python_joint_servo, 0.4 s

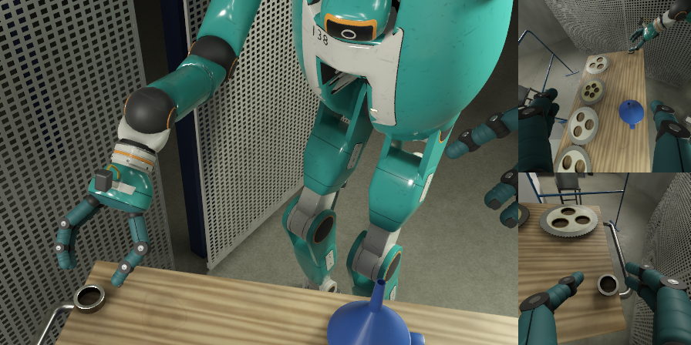R joints 46 6 -14 81 6 -60 91, 667 -52 853, 76 23 -62, 40 -91 15, 58, tips 0 -38 146, 12 37 147, -12 37 147. L joints 23 65 28 120 -93 85 -119, 451 350 1111, 63 -43 -64, -74 -57 -35, 126, tips 0 75 145, 12 -74 147, -12 -74 147. Torso joints 472. Camera 903 449 1474, -57 -48 -66, -64 77 0
right.servo_j([0.803, 0.104, -0.250, 1.414, 0.100, -1.045, 1.591])
right.gripper.move(0.058)
right.move_thumb(0.000, -0.038, 0.146)
right.move_index(0.012, 0.037, 0.147)
right.move_middle(-0.012, 0.037, 0.147)
left.servo_j([0.394, 1.143, 0.486, 2.101, -1.615, 1.486, -2.080])
left.gripper.move(0.126)
left.move_thumb(0.000, 0.075, 0.145)
left.move_index(0.012, -0.074, 0.147)
left.move_middle(-0.012, -0.074, 0.147)
torso.move(0.472)

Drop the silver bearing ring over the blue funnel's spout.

right.servo_j([0.804, 0.100, -0.248, 1.393, 0.098, -1.024, 1.591])
right.gripper.move(0.059)
right.move_thumb(0.000, -0.039, 0.146)
